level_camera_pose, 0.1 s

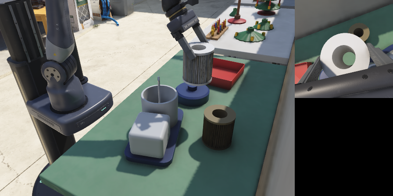R 147 314 751, 49 81 -32, -55 1 -84, 98. Camera 605, -3 55 84, 100 6 0
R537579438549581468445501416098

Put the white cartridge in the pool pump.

R525572437549581467443501418089
